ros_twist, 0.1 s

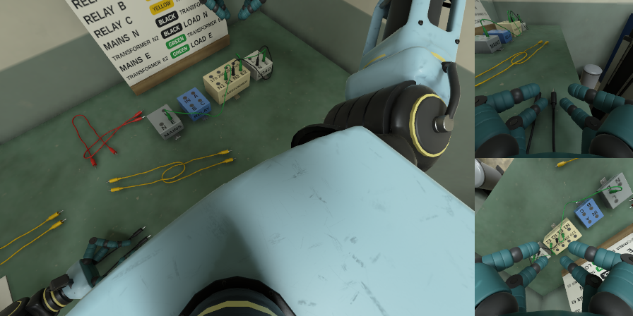R 459 -331 331, 0 -1 -100, 68 73 -1, 33, tips 19 -24 109, 19 24 109, -19 17 131, -19 -17 131. L 257 222 49, -1 -96 -29, -100 1 0, 32, tips 19 24 109, 19 -24 109, -19 -17 131, -19 17 131. Base. Head -40 68. Camera 96 -37 595, 29 -25 -93, -64 -76 0

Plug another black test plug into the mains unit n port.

right_twist: {linear: {x: 0.000, y: 0.000, z: 0.000}, angular: {x: 0.00, y: 0.00, z: 0.00}}
right_gripper: {position: 0.033}
right_thumb: {thumb_x: 0.000, thumb_y: 0.000, thumb_z: 0.000}
right_index: {index_x: 0.000, index_y: 0.000, index_z: 0.000}
right_middle: {middle_x: 0.000, middle_y: 0.000, middle_z: 0.000}
right_ring: {ring_x: 0.000, ring_y: 0.000, ring_z: 0.000}
left_twist: {linear: {x: -0.002, y: -0.039, z: -0.063}, angular: {x: 0.00, y: 0.00, z: 0.04}}
left_gripper: {position: 0.032}
left_thumb: {thumb_x: 0.000, thumb_y: 0.000, thumb_z: 0.000}
left_index: {index_x: 0.000, index_y: 0.000, index_z: 0.000}
left_middle: {middle_x: 0.000, middle_y: 0.000, middle_z: 0.000}
left_ring: {ring_x: 0.000, ring_y: 0.000, ring_z: 0.000}
cmd_vel: {linear: {x: 0.000, y: 0.000}, angular: {z: 0.00}}
head: {pan: 0.00, tilt: 0.00}
